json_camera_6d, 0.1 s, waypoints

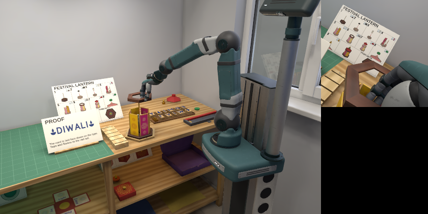R -92 -51 1414, -25 93 26, -51 -35 79, 19, tips 15 28 124, 21 62 126, 4 62 125. Base. Camera 729, -1 -93 -37
{"arm": {"position": [-0.092, -0.051, 1.414], "rotation": [-0.826, -0.067, -0.560, -0.505, -0.354, 0.787], "gripper": 0.019, "thumb": [0.015, 0.028, 0.124], "index": [0.021, 0.062, 0.126], "middle": [0.004, 0.062, 0.125]}, "base": [0.000, 0.000, 0.000]}

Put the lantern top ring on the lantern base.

{"arm": {"position": [-0.101, 0.017, 1.449], "rotation": [-0.826, -0.082, -0.557, -0.493, -0.372, 0.786], "gripper": 0.004, "thumb": [0.016, 0.038, 0.122], "index": [0.020, 0.054, 0.124], "middle": [0.004, 0.059, 0.124]}, "base": [-0.001, 0.000, 0.000]}
